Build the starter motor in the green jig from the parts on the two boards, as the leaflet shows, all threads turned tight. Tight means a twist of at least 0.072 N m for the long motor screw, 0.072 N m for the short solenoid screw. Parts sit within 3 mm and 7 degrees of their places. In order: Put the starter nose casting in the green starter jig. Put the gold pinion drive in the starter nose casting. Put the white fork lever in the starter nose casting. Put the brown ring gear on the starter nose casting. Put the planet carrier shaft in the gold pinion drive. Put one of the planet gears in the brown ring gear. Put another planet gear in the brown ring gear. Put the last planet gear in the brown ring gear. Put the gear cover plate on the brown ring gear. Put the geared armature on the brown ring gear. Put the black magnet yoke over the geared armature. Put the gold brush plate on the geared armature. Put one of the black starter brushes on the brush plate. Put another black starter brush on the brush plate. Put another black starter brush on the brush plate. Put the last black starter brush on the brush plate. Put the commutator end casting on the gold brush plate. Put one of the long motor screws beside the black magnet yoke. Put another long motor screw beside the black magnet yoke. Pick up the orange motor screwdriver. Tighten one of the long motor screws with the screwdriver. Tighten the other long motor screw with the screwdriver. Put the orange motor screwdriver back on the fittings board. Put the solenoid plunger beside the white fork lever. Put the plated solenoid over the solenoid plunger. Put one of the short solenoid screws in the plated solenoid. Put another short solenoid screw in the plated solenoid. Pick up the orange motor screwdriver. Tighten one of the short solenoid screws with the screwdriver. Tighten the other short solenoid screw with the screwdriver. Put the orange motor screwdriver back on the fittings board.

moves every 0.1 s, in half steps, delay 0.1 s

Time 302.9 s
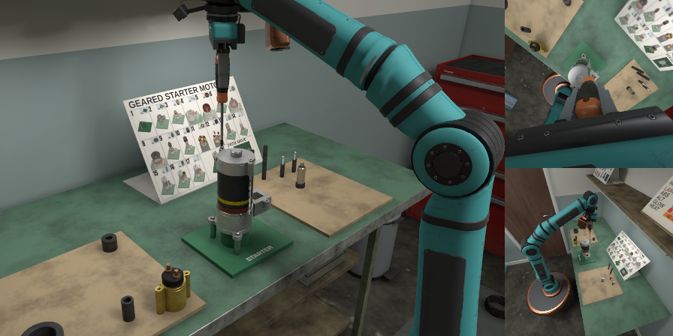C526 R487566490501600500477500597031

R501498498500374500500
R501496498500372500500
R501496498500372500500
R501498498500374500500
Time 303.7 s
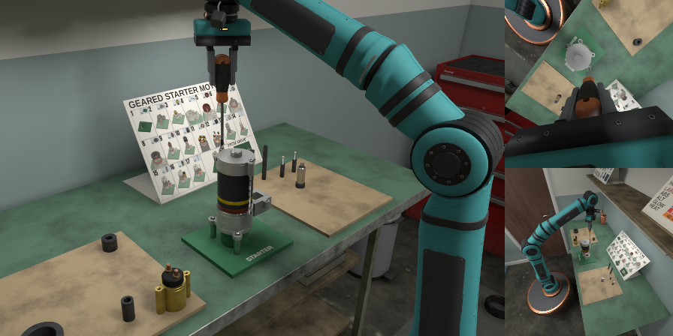C526 R487566490501600500405501469031

R501498498500374500500
R501498498499374502500
R504496497499372502500
R504496497499372502500
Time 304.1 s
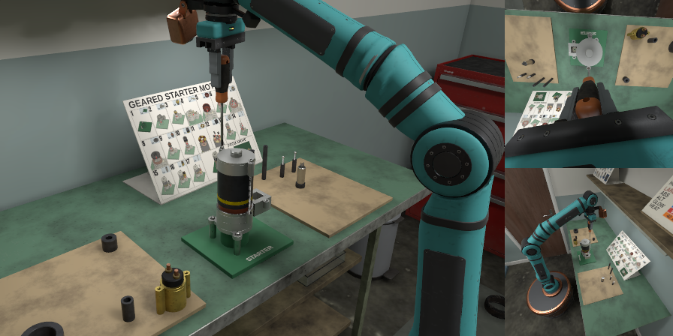C526 R487566489501600500458500409031

R504498497500372500500
R503498499498374499500
R503498499498374499500
R503496499498372499500
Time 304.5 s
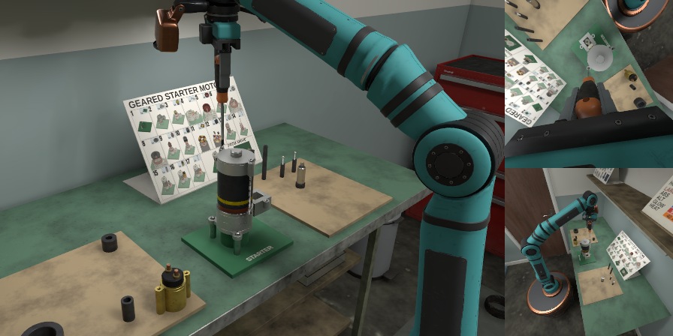C526 R487566489500600500539500408031

R503496499500372500500
R503496499500372500500
R503498499498374499500
R503498499498376499500
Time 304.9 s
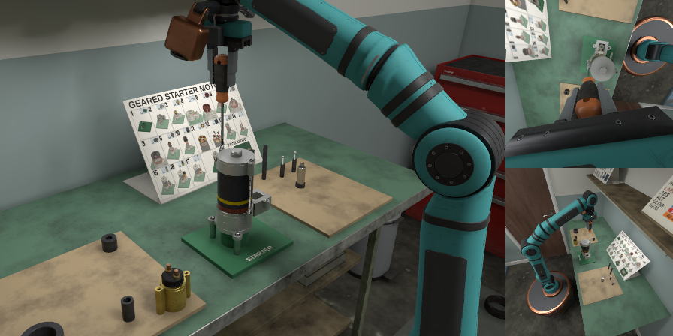C526 R487566489500600501595500468031

R503498499500410500500
R503500499500454500500
R503504499
R501508498
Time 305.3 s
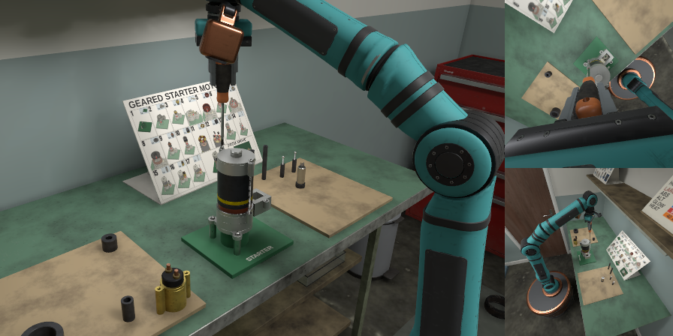C526 R487566489500600500598500518031

hold
hold
R503500499
hold
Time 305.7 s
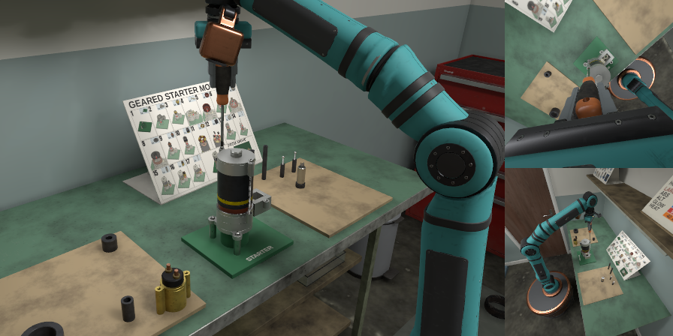C526 R487567489500600500598500518031

hold
R501500498501546498500
R501500498501594498500
R501500498501624498500
